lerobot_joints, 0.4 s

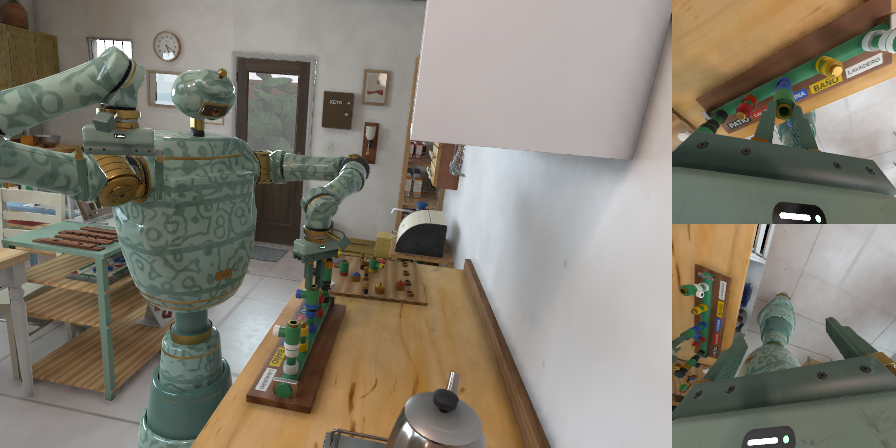R joints 149 76 -101 127 -116 154 -156, 252 -331 442, 0 0 -100, -50 -87 0, 110. L joints 99 24 -104 106 121 -93 94, 410 70 187, 0 0 -100, -26 -97 0, 22. Torso joints 447. Base. Camera 999 -735 619, -53 80 -26, 82 57 8
{"right_j1.pos": 148.9, "right_j2.pos": 75.6, "right_j3.pos": -100.9, "right_j4.pos": 127.0, "right_j5.pos": -115.6, "right_j6.pos": 153.7, "right_j7.pos": -156.2, "right_grip.pos": 100, "left_j1.pos": 99.4, "left_j2.pos": 24.1, "left_j3.pos": -103.6, "left_j4.pos": 105.5, "left_j5.pos": 120.7, "left_j6.pos": -93.2, "left_j7.pos": 93.5, "left_grip.pos": 20, "t1.pos": 447.0, "forward.pos": 0.0, "left.pos": 0.0, "turn_left.pos": 0.0}

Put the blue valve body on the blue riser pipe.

{"right_j1.pos": 148.8, "right_j2.pos": 75.5, "right_j3.pos": -100.9, "right_j4.pos": 126.8, "right_j5.pos": -115.6, "right_j6.pos": 153.6, "right_j7.pos": -156.2, "right_grip.pos": 100, "left_j1.pos": 97.5, "left_j2.pos": 23.8, "left_j3.pos": -104.2, "left_j4.pos": 104.9, "left_j5.pos": 118.3, "left_j6.pos": -92.1, "left_j7.pos": 93.1, "left_grip.pos": 0, "t1.pos": 447.0, "forward.pos": -0.1, "left.pos": 0.1, "turn_left.pos": 0.0}
